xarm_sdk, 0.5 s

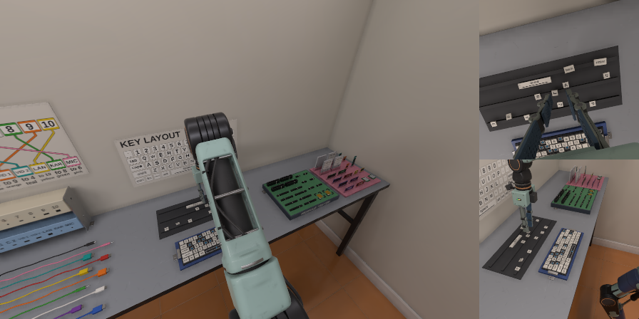R 601 -151 68, -2 0 -100, -12 -99 0, 34. Camera -7 84 716, 68 -47 -56, -57 -82 0
arm.set_servo_cartesian([601.4, -151.4, 67.5, 180.0, 1.1, -7.1])
arm.set_gripper_position(210)

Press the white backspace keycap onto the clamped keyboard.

arm.set_servo_cartesian([648.7, -197.3, 57.4, 179.7, 0.7, -6.4])
